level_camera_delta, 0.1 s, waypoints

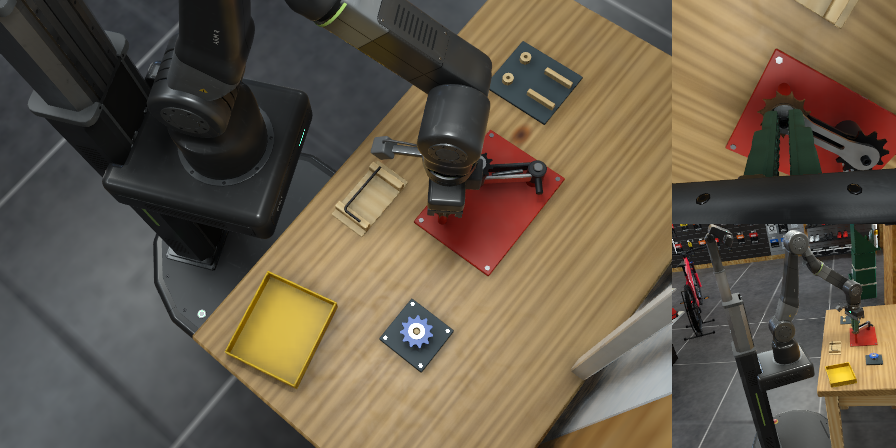R 65 1012 405, 0 100 0, 11 0 99, 7. Camera 1109, -9 94 34, 100 9 0

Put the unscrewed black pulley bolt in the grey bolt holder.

R501500500500421500493
